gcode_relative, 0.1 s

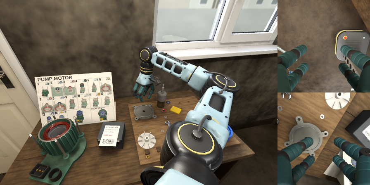R 319 -546 195, 4 12 -99, 35 93 13, 34, tips 19 -25 131, 19 25 131, -19 25 131, -19 -25 131. L 303 399 241, 0 0 -100, 0 -100 0, 56, tips 19 36 131, 19 -36 131, -19 -37 131, -19 36 131. Base. Head -62 34. Camera 93 -78 577, 39 -73 -57, -88 -47 0

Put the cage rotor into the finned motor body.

T1 G91 G1 X-4.2 Y-23.3 Z3.0 A-0.8 B0.3 C-1.1 S34.1
T2 G91 G1 X0.0 Y0.0 Z0.0 A0.0 B0.0 C0.0 S56.2
